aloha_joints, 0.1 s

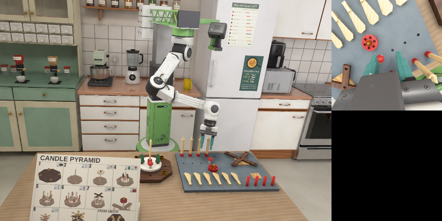R joints 49 69 -123 118 41 -81 116, 768 25 132, 21 -15 -97, -55 -84 0, 41. Torso joints 597. Base. Camera 1909 -623 834, -88 30 -36, 30 95 6
[0.862, 1.199, -2.141, 2.062, 0.712, -1.411, 2.033, 0.44, 0.597, 0.000, 0.000, 0.000]

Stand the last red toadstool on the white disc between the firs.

[0.788, 1.159, -2.169, 2.008, 0.667, -1.372, 2.006, 0.44, 0.597, 0.000, 0.000, 0.000]
